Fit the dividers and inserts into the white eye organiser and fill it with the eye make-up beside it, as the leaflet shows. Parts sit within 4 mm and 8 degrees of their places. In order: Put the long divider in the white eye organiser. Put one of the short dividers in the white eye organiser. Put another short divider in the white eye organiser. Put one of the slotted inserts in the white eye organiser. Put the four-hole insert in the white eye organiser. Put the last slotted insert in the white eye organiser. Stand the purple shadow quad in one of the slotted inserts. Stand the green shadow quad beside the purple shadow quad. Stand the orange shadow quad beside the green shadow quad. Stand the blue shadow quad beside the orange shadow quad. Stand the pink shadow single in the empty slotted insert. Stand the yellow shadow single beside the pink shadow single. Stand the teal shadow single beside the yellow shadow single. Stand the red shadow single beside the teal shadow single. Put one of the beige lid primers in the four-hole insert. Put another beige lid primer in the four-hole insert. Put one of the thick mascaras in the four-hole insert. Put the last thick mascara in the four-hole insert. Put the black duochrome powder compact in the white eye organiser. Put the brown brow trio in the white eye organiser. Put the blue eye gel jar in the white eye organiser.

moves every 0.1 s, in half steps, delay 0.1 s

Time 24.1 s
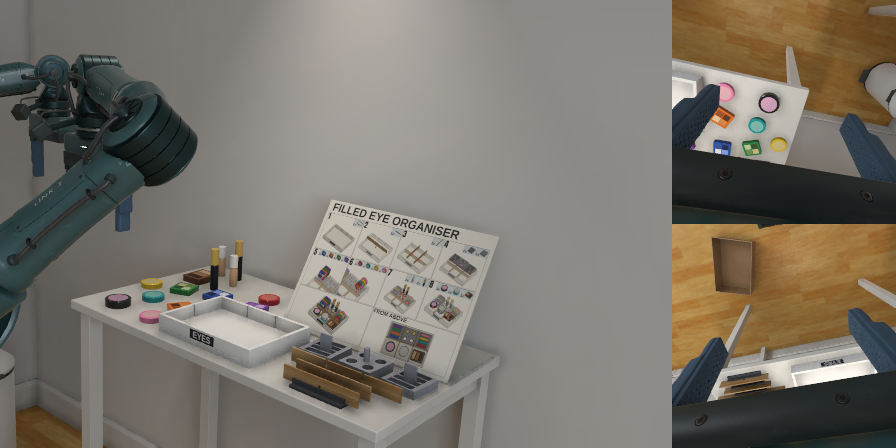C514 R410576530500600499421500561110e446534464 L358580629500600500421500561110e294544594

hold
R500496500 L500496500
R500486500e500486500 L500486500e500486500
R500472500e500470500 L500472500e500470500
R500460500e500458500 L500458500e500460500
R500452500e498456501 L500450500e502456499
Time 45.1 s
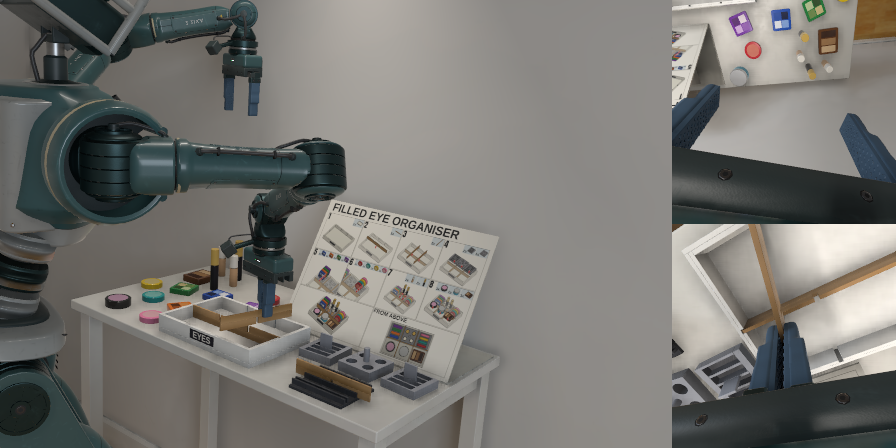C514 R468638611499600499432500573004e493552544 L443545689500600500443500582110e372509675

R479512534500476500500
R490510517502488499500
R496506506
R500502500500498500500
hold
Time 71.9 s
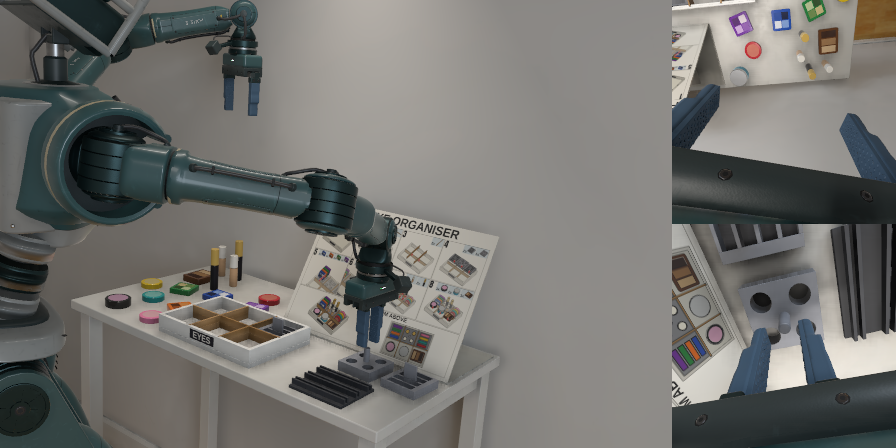C514 R520643589499600500435500424027e497562522 L443545689500600500443500582110e372509675

R500534500
R500524500500502500481
R500510500
hold
hold
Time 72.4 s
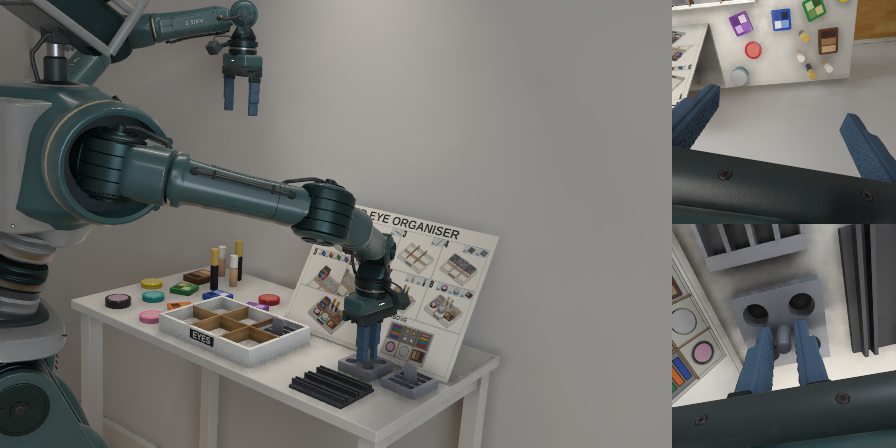C514 R520649589499600500435499424012e496565523 L443545689500600500443500582110e372509675

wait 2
R498498501500500500496
R496492502500500500504
R491484506
R478470515e503478503
R462456528500498500500
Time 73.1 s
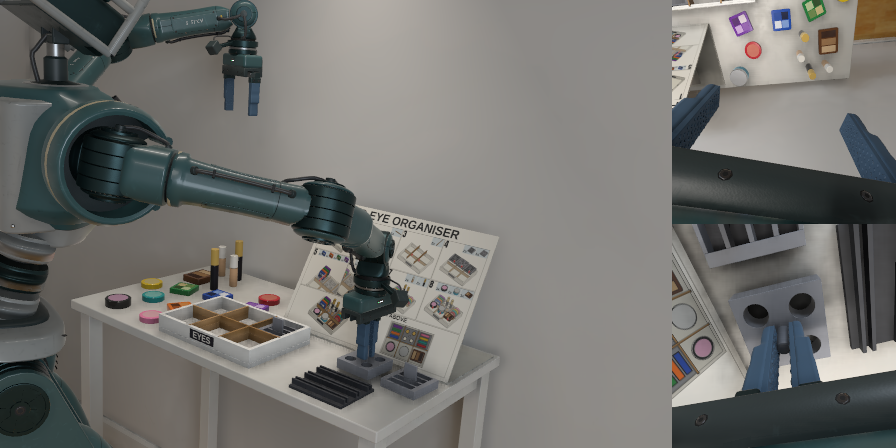C514 R519648590499600500435500424011e497564523 L443545689500600500443500582110e372509675

R440446544
R420444554500498500500
R412450560
R405454564501498502500
R403466565501496502500
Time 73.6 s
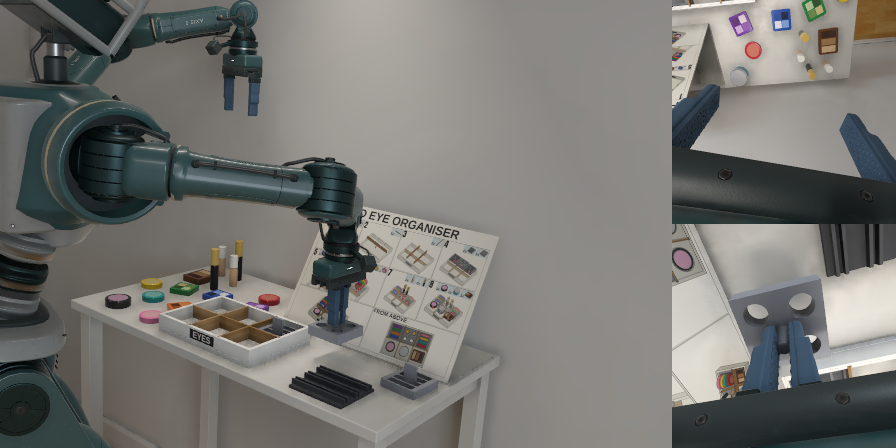C514 R500633602500600500436500423011e496556531 L443545689500600500443500582110e372509675

R402476566
R398486567500498500500e480492577
R398496567500498500500e474498580
R403510565500496500500e469508577
R414520559e466518570
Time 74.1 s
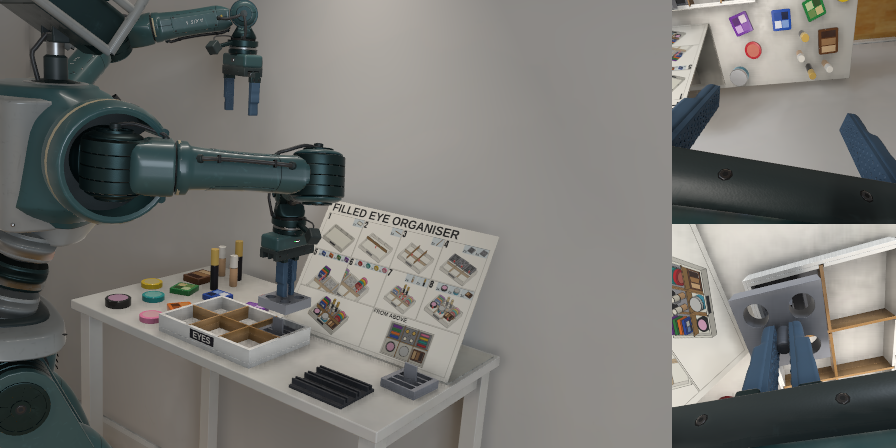C514 R472629619500600499438499422011e490556550 L443545689500600500443500582110e372509675

R432528545e469520556
R452532530e475520540
R473528518500498500500
R488520507
R498510501
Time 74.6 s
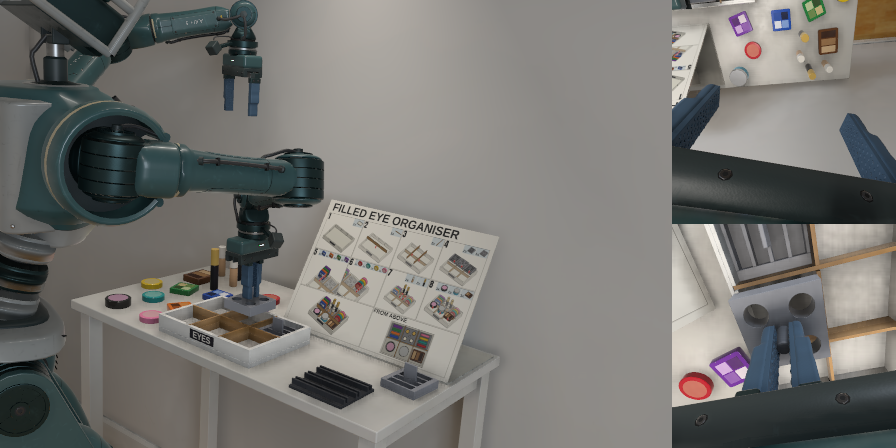C514 R458636628500600499439499421011e484560560 L443545689500600500443500582110e372509675

hold
hold
hold
R502502499500502500500
R502506499
R502510499
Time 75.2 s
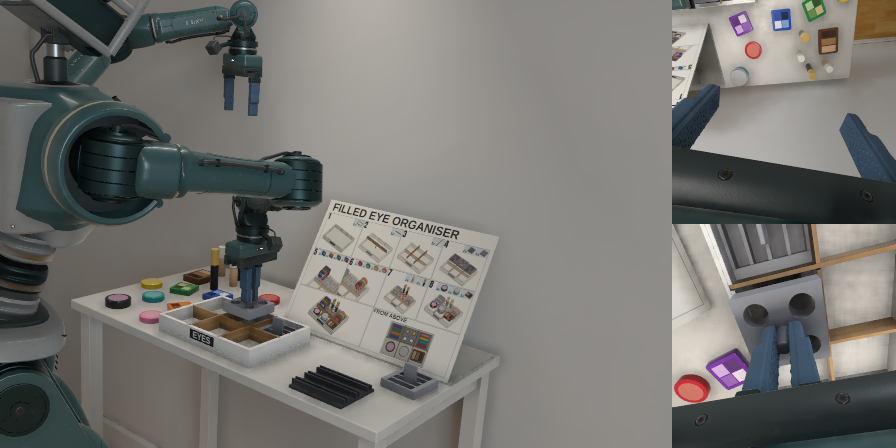C514 R459638628500600499438499421011e484561560 L443545689500600500443500582110e372509675

R500510500
R500510500
R500510500
R500510500
R500510500
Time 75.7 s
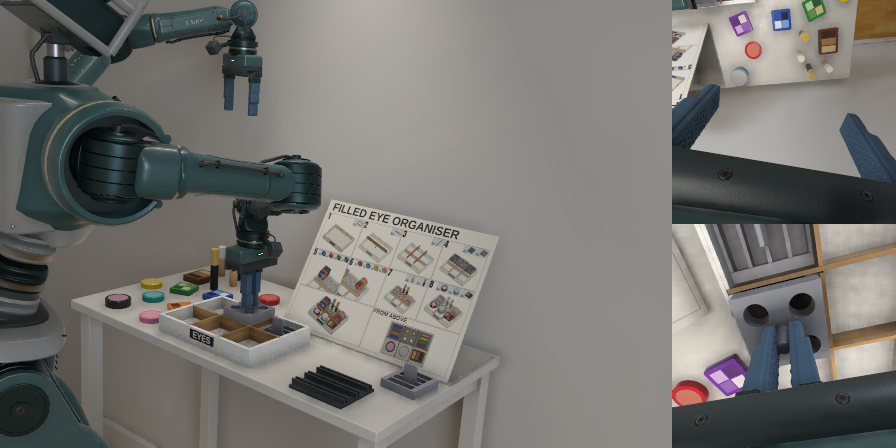C514 R459641628500600499438499421011e484562560 L443545689500600500443500582110e372509675

R500510500
R500510500
R500510500
R499510498
R499510498
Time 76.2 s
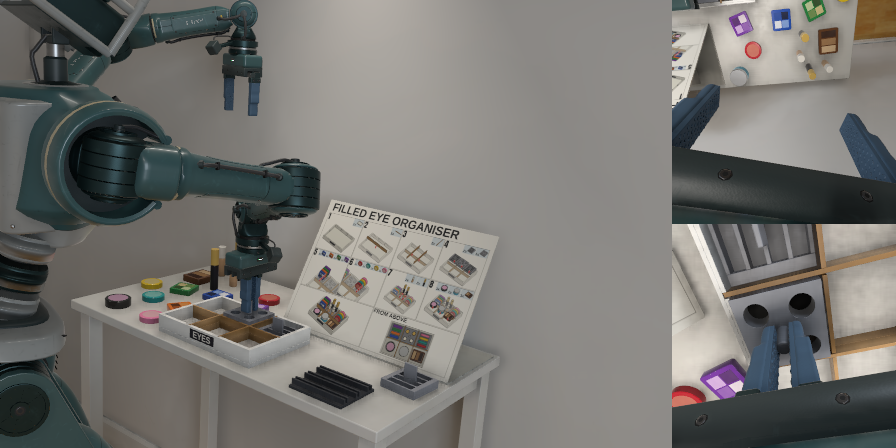C514 R459643628500600499439499421011e483564561 L443545689500600500443500582110e372509675

R500510500
R500510500
R500510500
R500510500
R500508500
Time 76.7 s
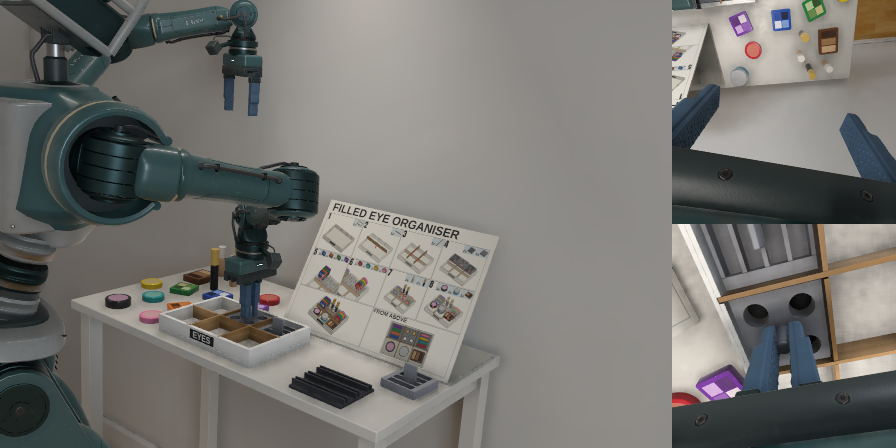C514 R459646628500600499438499421011e483566561 L443545689500600500443500582110e372509675

hold
R500502500
hold
hold
R500502500500500500510
R500502500500500500505
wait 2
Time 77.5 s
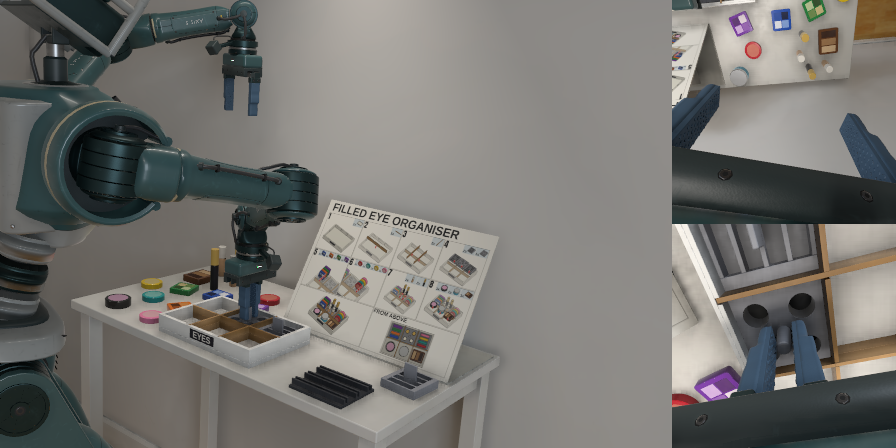C514 R459647628499600500439499421016e483566561 L443545689500600500443500582110e372509675

hold
hold
R500492500
R500482500
R506466498
R512456493
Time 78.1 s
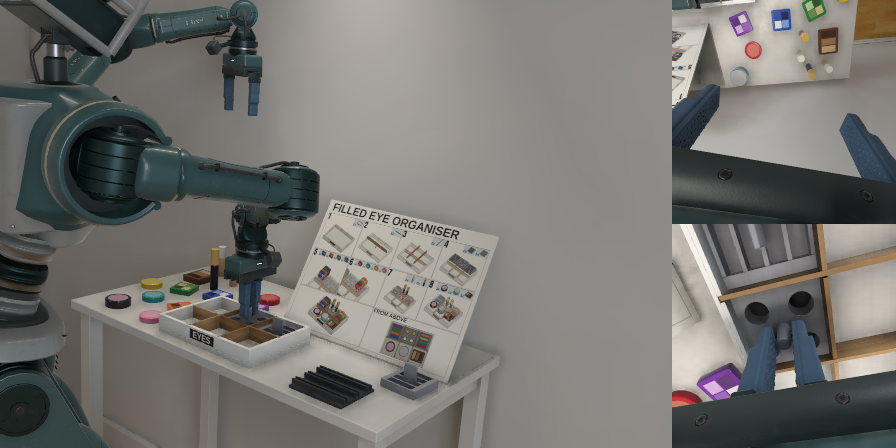C514 R459644628500600499439499421016e483565561 L443545689500600500443500582110e372509675

R528456480
R548466465500502500503
R571482452
R586496441500502500500
R596504433500502500500
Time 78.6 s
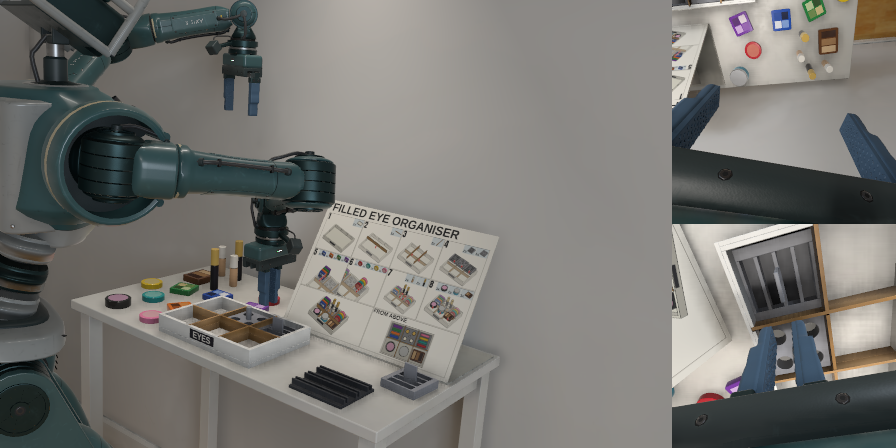C514 R471636620500600500438500422016e490559551 L443545689500600500443500582110e372509675

R599506430500502500500
R599508430500502500500
R597508430500502500500
R599508430498502501500e510496440
R601508429498504501500e507496448
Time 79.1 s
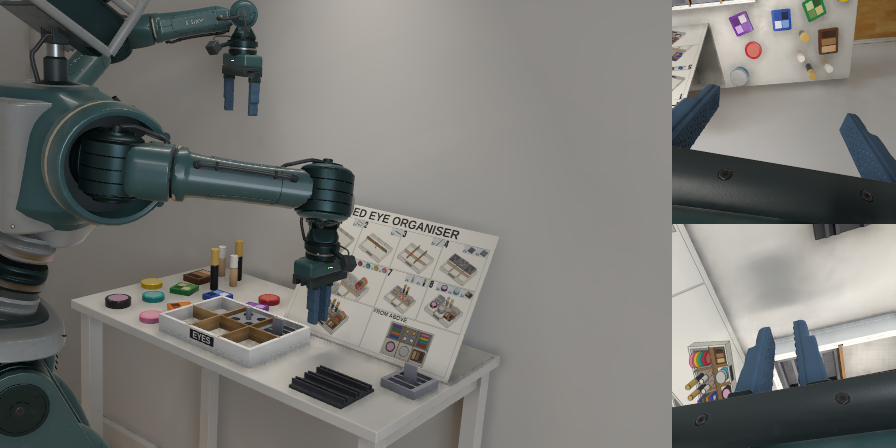C514 R501638600499600500436500423019e497558528 L443545689500600500443500582110e372509675

R601508431e504498451
R597510430500502500500
R599508430
R596508433499502498500
R585506439499502498500
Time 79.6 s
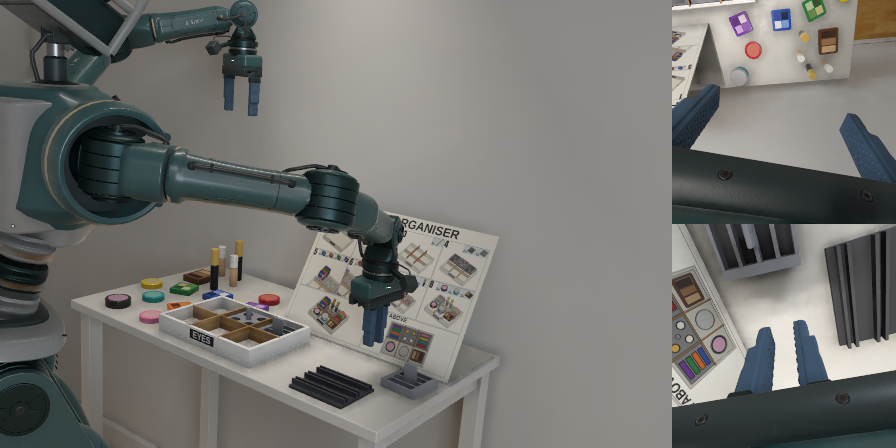C514 R525640584499600500435499424019e497559519 L443545689500600500443500582110e372509675

R572504449500502500500
R548504465500502500500
R530504479
R514500492
hold
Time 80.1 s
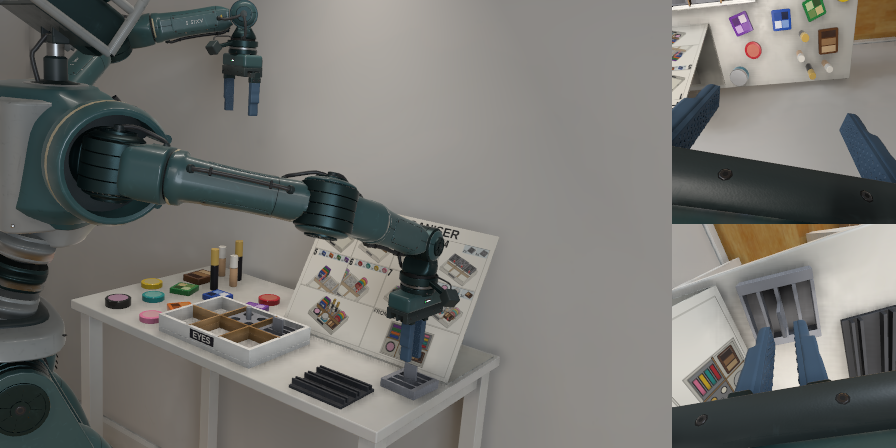C514 R540641574499600500433499425019e497561517 L443545689500600500443500582110e372509675

hold
R500500500
R500502500
R500508500
R500516500
R500530500
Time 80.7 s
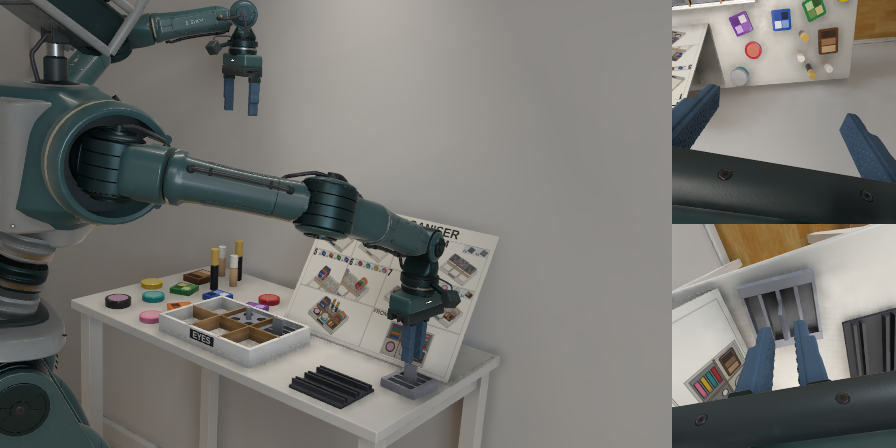C514 R540642574499600500434500425019e497562517 L443545689500600500443500582110e372509675

R500538500
R500534500
R501524502501500497481
hold
R500504500500500500500
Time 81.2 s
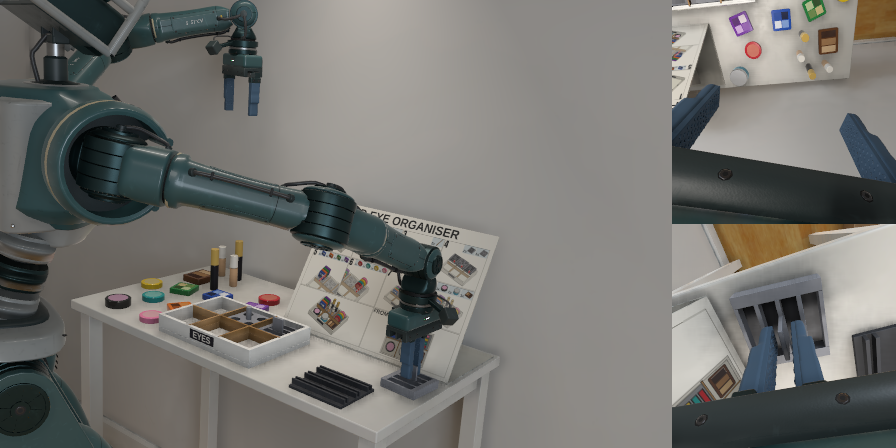C514 R540650574500600501434500425011e496566519 L443545689500600500443500582110e372509675

hold
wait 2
R498500501
R496494502
R490486506
R472474522
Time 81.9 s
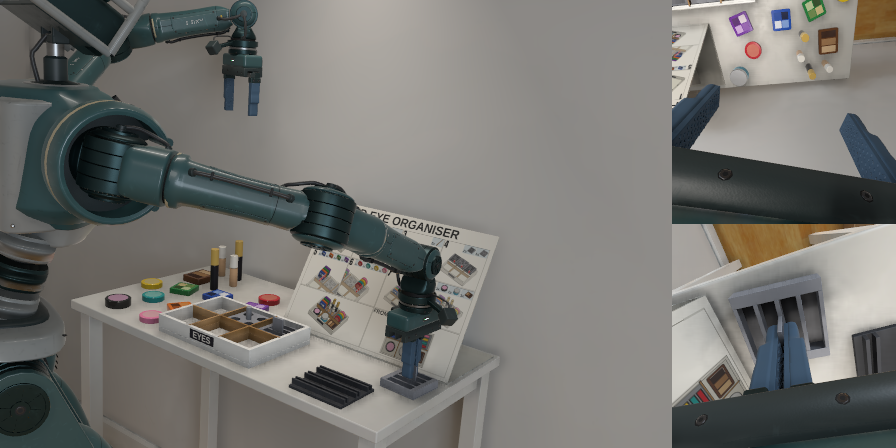C514 R540649574500600500434500425003e496566519 L443545689500600500443500582110e372509675

R450466537500498500500
R429464553
R412464564500498500500e503472514
R401468570e503474523
R400470573501498502500e501480534
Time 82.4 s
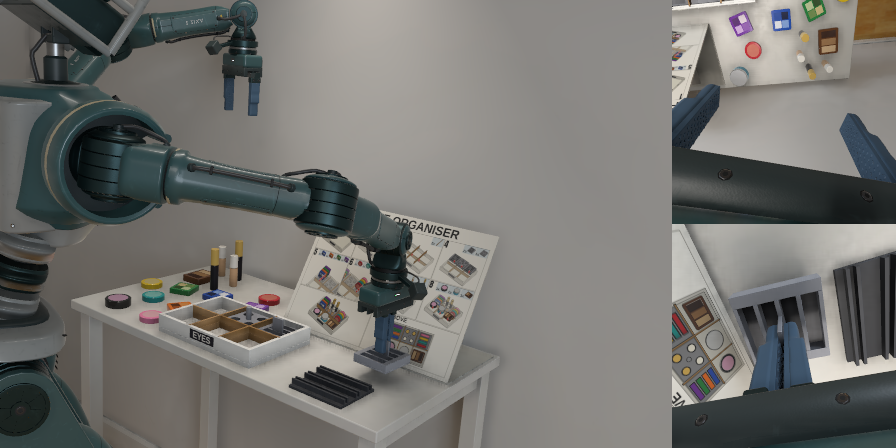C514 R522640587500600500435501424003e497558520 L443545689500600500443500582110e372509675

R396474574
R397472576500498500500
R396478574500496500500
R395480577
R396484574501498502500
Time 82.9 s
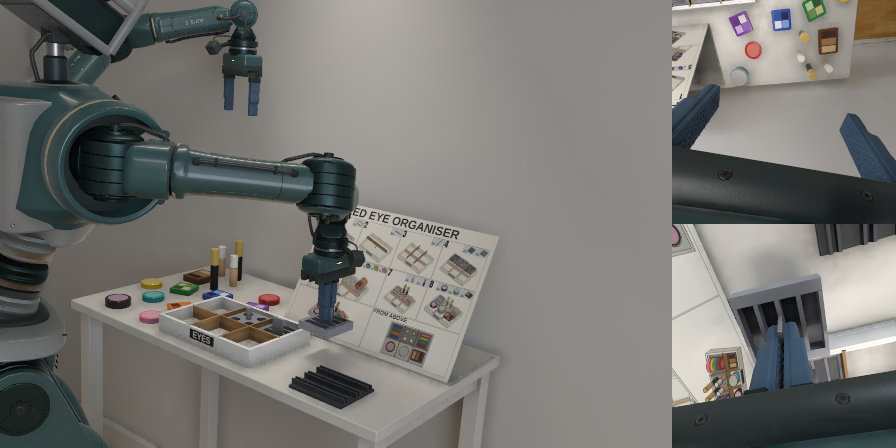C514 R494633606500600500436500423003e496556535 L443545689500600500443500582110e372509675

R396484574
R396486574500498500500
R395490575500496500500e463494589
R395494575e456498587
R398496574
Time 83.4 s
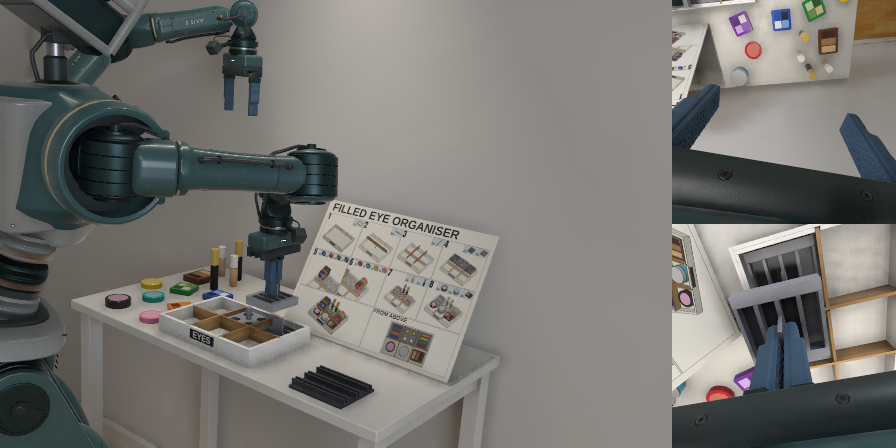C514 R465630625500600500438500422003e486556558 L443545689500600500443500582110e372509675

R405504569501498502500
R415514561
R436526545
R460534529
R480532515
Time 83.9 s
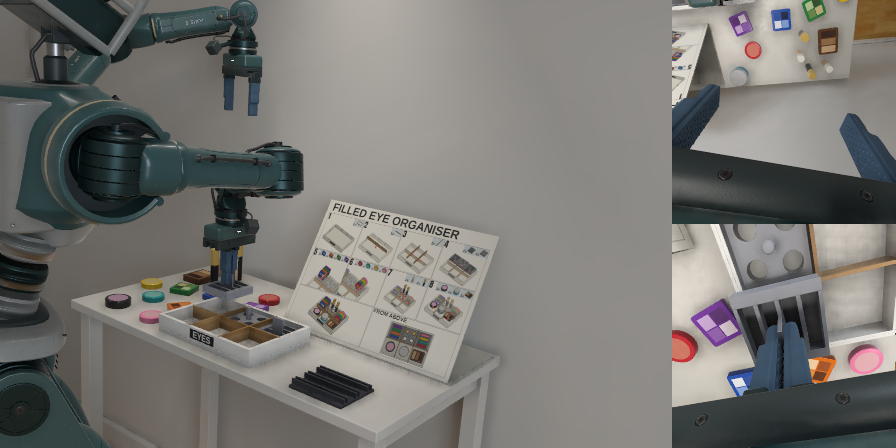C514 R444633639499600500439499421003e475559572 L443545689500600500443500582110e372509675

R495524504
R500512500
R502504499
hold
hold
R500502500
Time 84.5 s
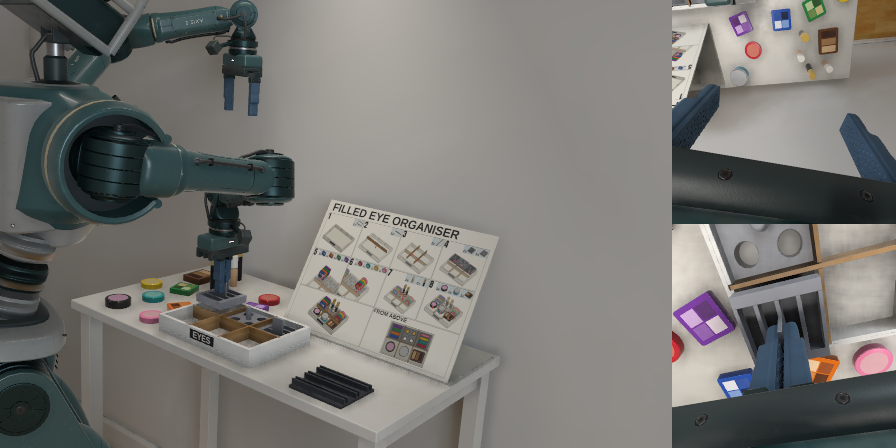C514 R442638641499600500439500421003e472563574 L443545689500600500443500582110e372509675

R499504498499500498500
R499508498
R500510500
R500510500
R500510500
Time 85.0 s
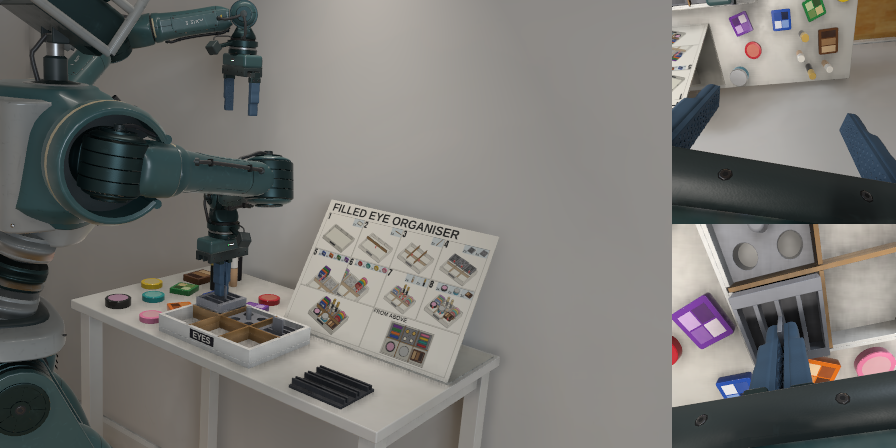C514 R442640641500600500439500421003e471564574 L443545689500600500443500582110e372509675

R497512499
R499512498
R500512500
R501510502
R500510500
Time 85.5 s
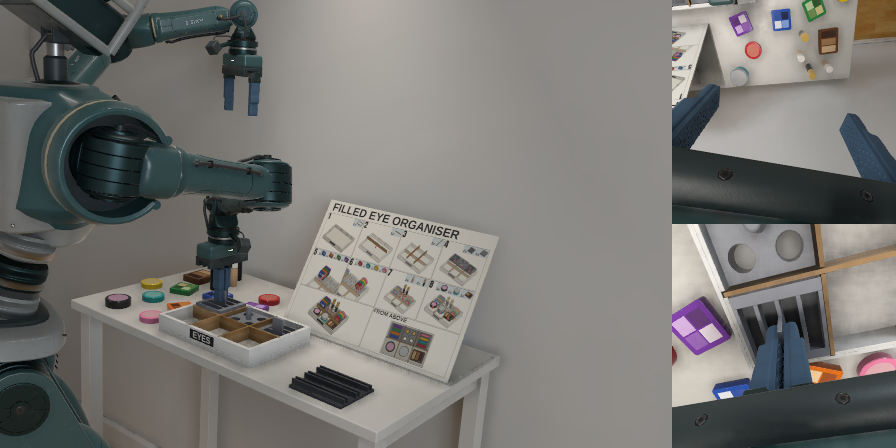C514 R442643641500600500439500421003e471565574 L443545689500600500443500582110e372509675

R500510500
R500512500
R500512500
R500512500
R500510500
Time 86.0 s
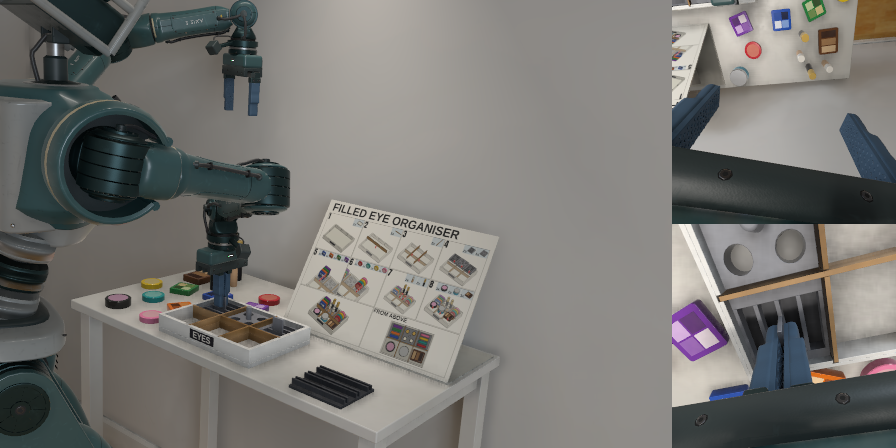C514 R442646641500600500439500421003e470567575 L443545689500600500443500582110e372509675

R500508500
hold
hold
R500500500
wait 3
R500500500500500500510
hold
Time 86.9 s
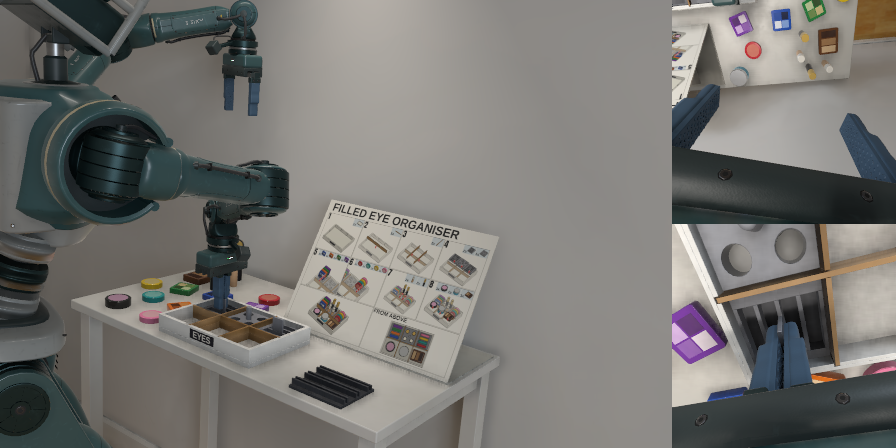C514 R442647641500600500439500421003e470568575 L443545689500600500443500582110e372509675

hold
hold
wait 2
R500492500 L501506497500494500460
R500482500 L503514497502486499460
R501464497500498500500 L504528494503472497462
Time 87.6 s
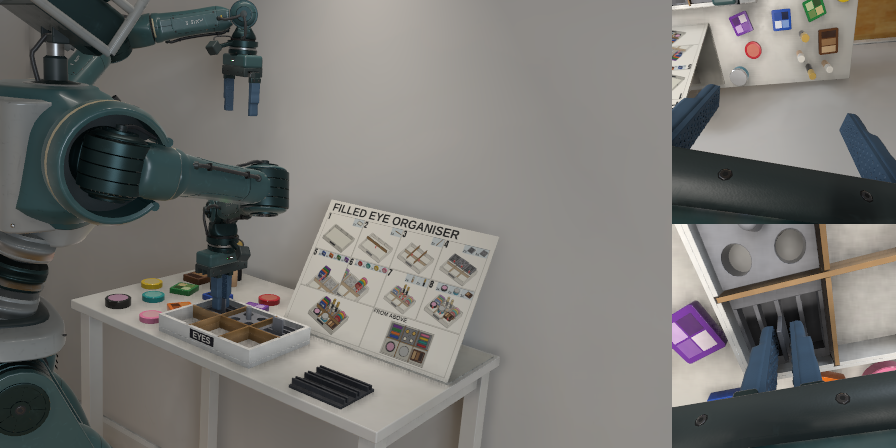C514 R442646641500600500439500421013e470567575 L443546688500600500441500581102e372509676

R501448493 L506540489505460496500
R508442477500492500500 L507548486507448495500
R519444456500484500500 L508556484507440495500
R528456430500476500500 L508558484507438495500e498500501
R536468408500470500500 L510560483507438495500e505496496
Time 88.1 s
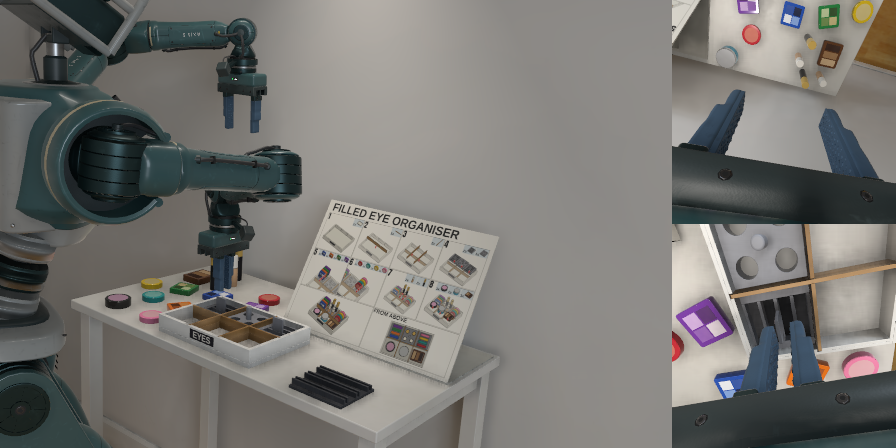C514 R444633634500600500446500416013e480557567 L445558685502600506412499548069e370511677

R541480393500464500500 L510558483507438497500e513506501
R543484383498460501500 L510560483508436499500e519516505
R542486381498460501500 L509560485508436499500
R541486384498460501500 L508560484508438499500
R542486381498460501500 L508560484509438501500e536520498
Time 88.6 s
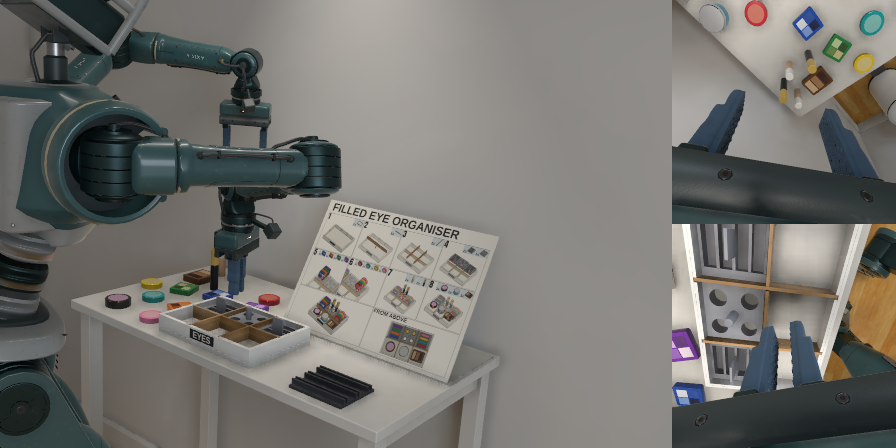C514 R456627605500600501477501403013e495551539 L448574681498599514400499491069e376513677

R542486381498462501500 L510558483510438503500e540524499
R542486381498462501500 L509560485508436503500e546518492
R541486384498460501500 L508558484508438503500e546524492
R542486381497460499500 L508560484508438503500e546536496
R542486381499460498500 L508560484507436506500
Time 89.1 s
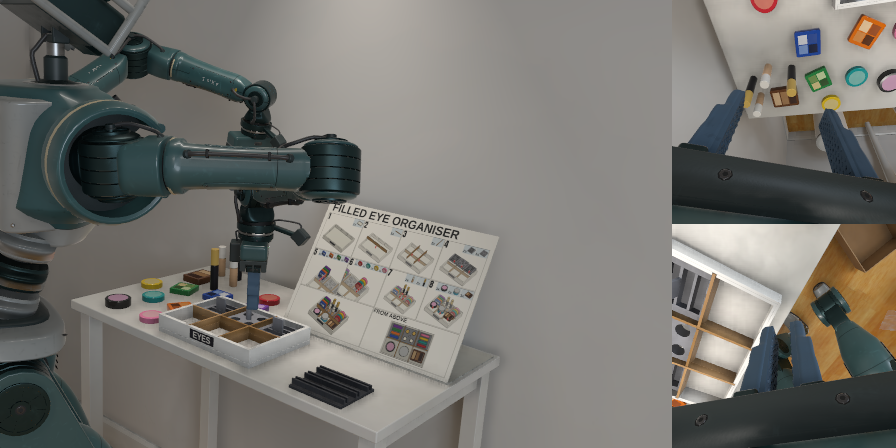C514 R468623574499600501513501401013e496546503 L451590677485597517422499438069e388520676

R541486382500462500500 L511558485507438506500
R541488382498462501500 L510560483505438507500
R537488394498466501500 L510560483505436507500e540550492
R530490410497470499500 L508562484503436507500e536556494
R521494440497480499500 L509560485501438508500e533552491
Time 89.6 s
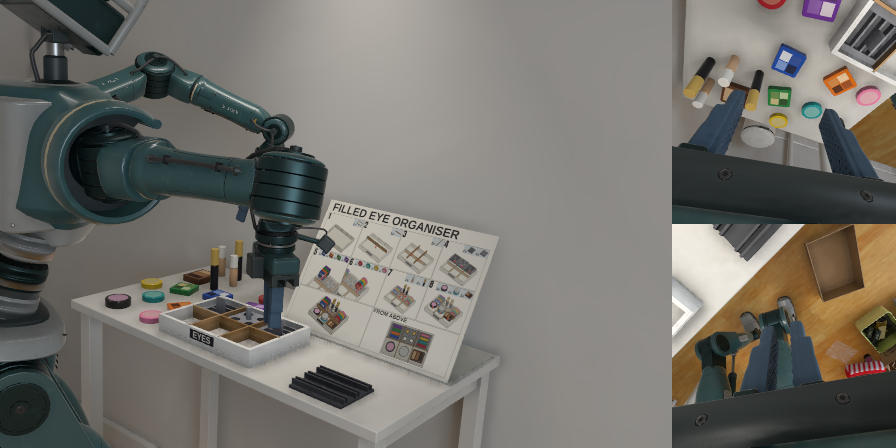C514 R479619545499600501545502411013e480549468 L453606672470595509469499405069e400531673

R515496462497488499500 L509560485501438508500
R508498482498494501500 L508560484501438508500
L508560484499438509500
L510560483499438509500
L511560485497438508500
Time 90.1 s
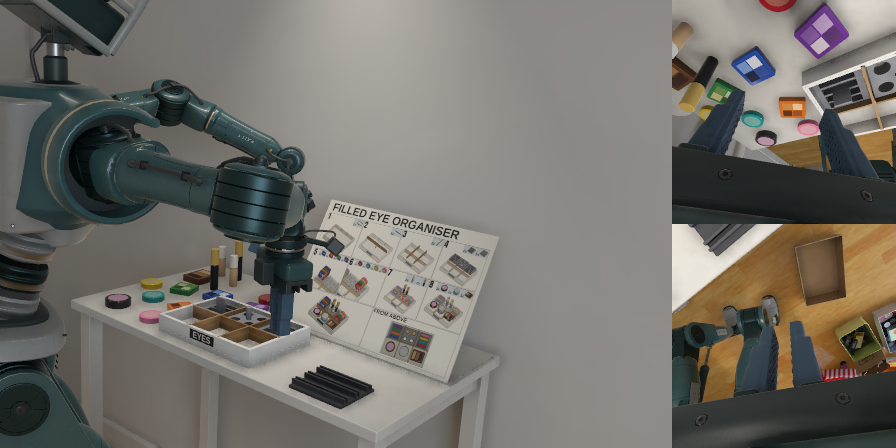C514 R481618537499600500553501415013e476550463 L456623668463592489527499404069e408545670

L511558485496438506500
L508560484496438506500
L510558483496438506500
L510558483494438507500
L509554485493444505500
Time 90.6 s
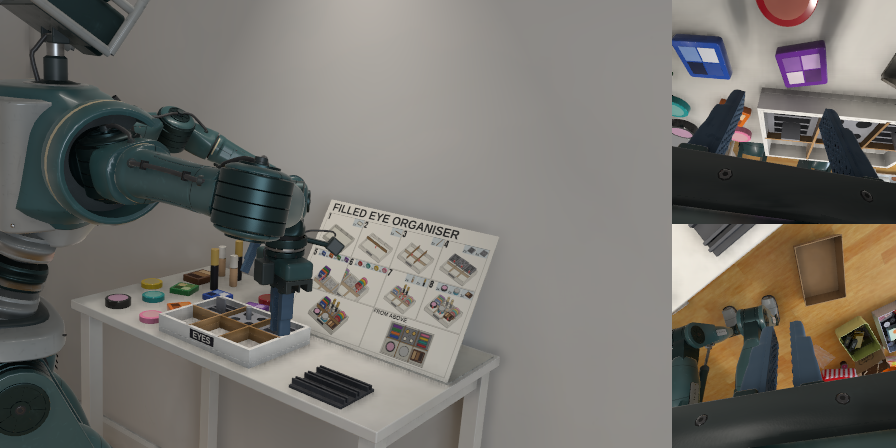C514 R481618538499600500552501415013e476550463 L458639664470589465576500435069e408559669

L507544491495454504500
L506530493496468502500
L505520496498480501500
hold
L500502500500498500500
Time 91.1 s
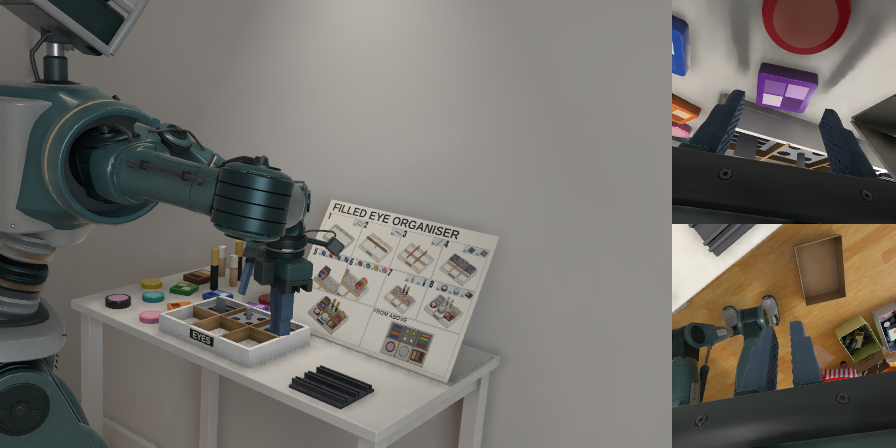C514 R481618538499600500552501415013e476550463 L460647662480587454592500461069e407565669

hold
L500500500
hold
L500506500
L498514501
L498522501
L498526501
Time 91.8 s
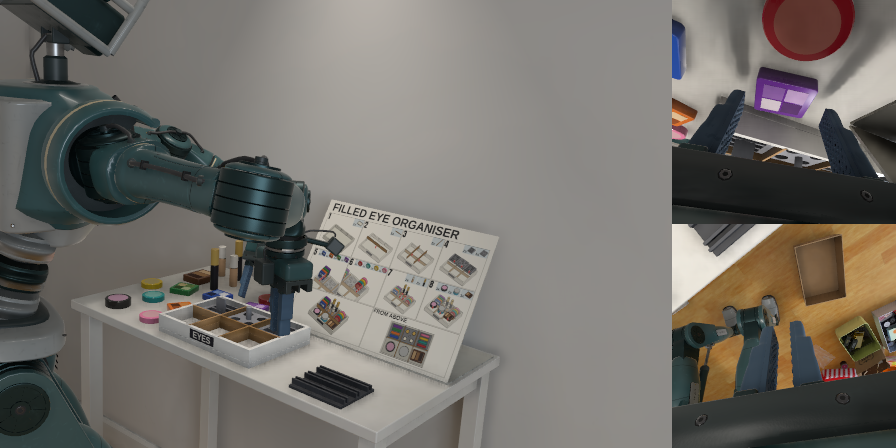C514 R481618538499600500552501415013e476550463 L460650662481587454593500462069e407567668

L497524499
L500516500500498500480
L500508500
L500502500500500500500
hold
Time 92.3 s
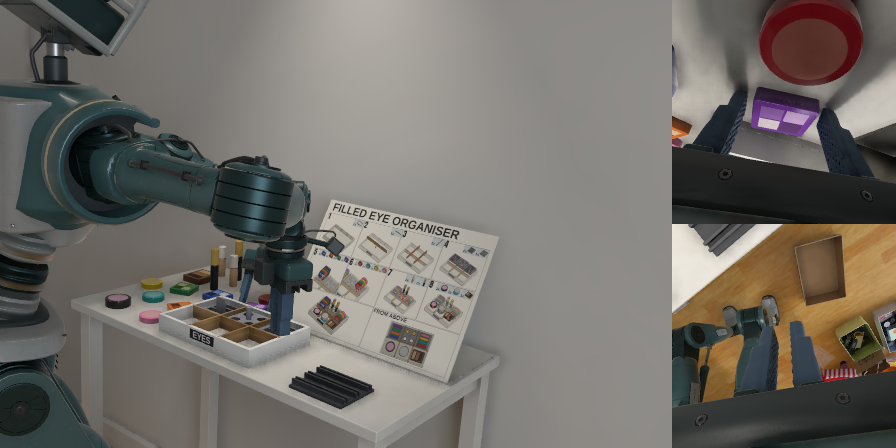C514 R481618538499600500552501415013e476550463 L460654662481587454593500463055e408570667

hold
hold
L500498500500500500495
L500490500
L500478500
L498460501504500498500
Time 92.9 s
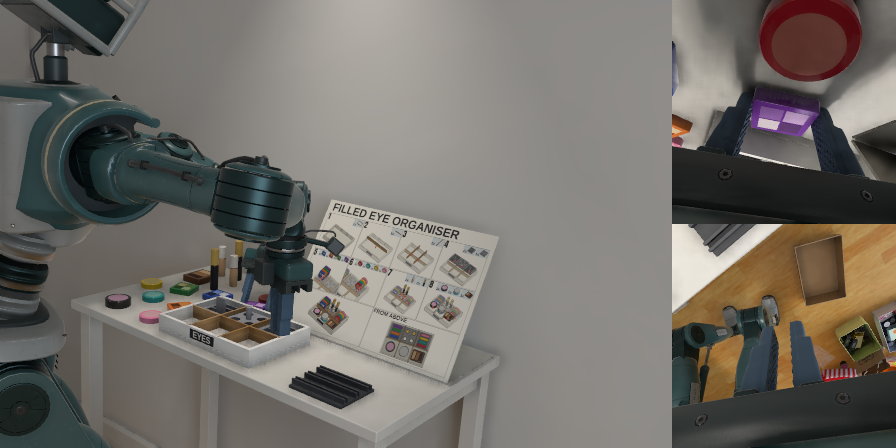C514 R481618538499600500552501415013e476550463 L460652662481587454593500463053e407568668

L497444497509502496500e480434532
L493436494520504492500
Re499500498 L488434487533506485500e461402537
L482442483544508480500e454406531
L480452478549510476500e461422520
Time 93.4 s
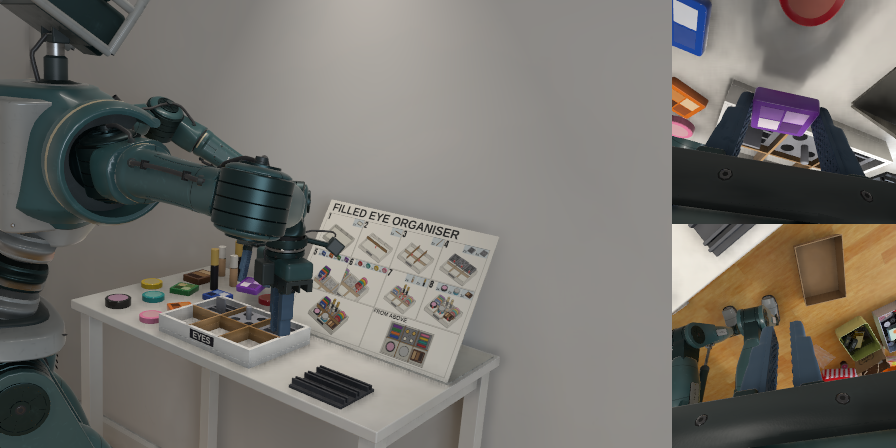C514 R481619538499600500552501415013e476549463 L458638660488595472591500460053e401551675

L479462476554512474500e467442514
L479470476555512471500e476468510
L479480476554512469500e494484500
L480490478556512467500e513496490
L483498479556512467500e527516487
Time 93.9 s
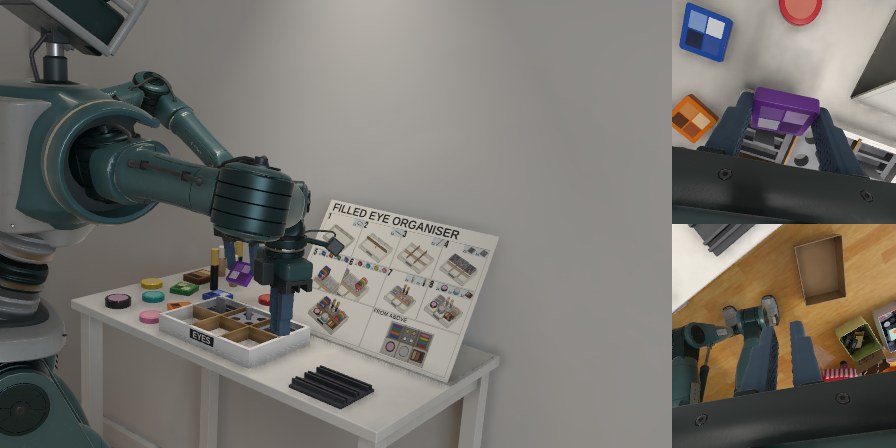C514 R481619538499600500552501415013e476550463 L453629654512597523587501450053e393537679

L483506479555512465500e540542482
L483516479554510463500
L485522478551510462500
L488528481542510466500
L489530483534508473500
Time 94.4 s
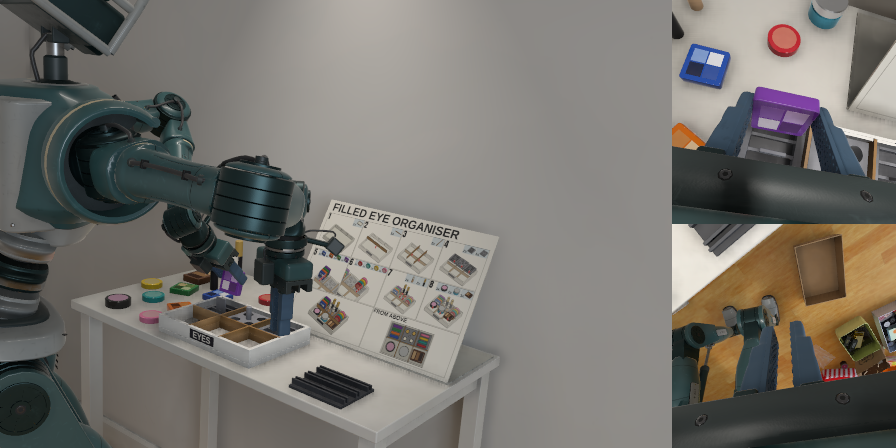C514 R481618538499600500552501415013e476549463 L448634648546562563581501441053e408552669

R500500500 L492526490523506482500
L496518495513504490500
L497510499
hold
hold
